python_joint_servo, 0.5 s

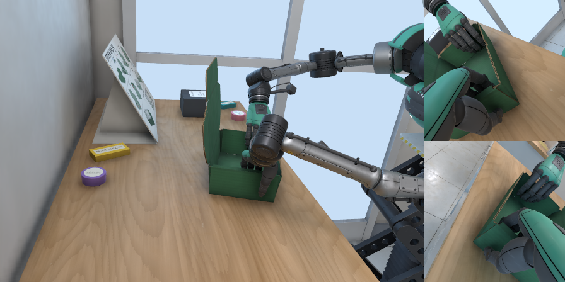R joints 78 35 -79 81 108 -62 -57, 520 -38 26, -1 7 -100, -5 100 7, 13, tips 19 41 122, 21 72 127, 1 68 128, -16 63 126, -28 59 110. L joints 55 32 -30 70 85 -95 -75, 548 197 29, 0 -7 -100, 9 99 -7, 18, tips 15 -39 122, 21 -72 125, 4 -73 124, -13 -72 121, -27 -73 109. Torso joints 244. Base. Camera 687 891 454, -2 -91 -41, -100 -2 8
right.servo_j([1.364, 0.612, -1.373, 1.415, 1.890, -1.089, -0.995])
right.gripper.move(0.013)
right.move_thumb(0.019, 0.041, 0.122)
right.move_index(0.021, 0.072, 0.127)
right.move_middle(0.001, 0.068, 0.128)
right.move_ring(-0.016, 0.063, 0.126)
right.move_little(-0.028, 0.059, 0.110)
left.servo_j([0.957, 0.561, -0.521, 1.220, 1.486, -1.661, -1.313])
left.gripper.move(0.018)
left.move_thumb(0.015, -0.039, 0.122)
left.move_index(0.021, -0.072, 0.125)
left.move_middle(0.004, -0.073, 0.124)
left.move_ring(-0.013, -0.072, 0.121)
left.move_little(-0.027, -0.073, 0.109)
torso.move(0.244)
base.move(0.000, 0.000, 0.000)

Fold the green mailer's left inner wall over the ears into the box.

right.servo_j([1.373, 0.658, -1.402, 1.526, 1.775, -0.956, -0.725])
right.gripper.move(0.004)
right.move_thumb(0.019, 0.048, 0.119)
right.move_index(0.021, 0.070, 0.127)
right.move_middle(0.001, 0.069, 0.127)
right.move_ring(-0.015, 0.063, 0.125)
right.move_little(-0.027, 0.058, 0.109)
left.servo_j([0.956, 0.559, -0.519, 1.221, 1.490, -1.659, -1.312])
left.gripper.move(0.003)
left.move_thumb(0.019, -0.061, 0.112)
left.move_index(0.021, -0.058, 0.122)
left.move_middle(0.004, -0.069, 0.123)
left.move_ring(-0.012, -0.067, 0.120)
left.move_little(-0.027, -0.072, 0.109)
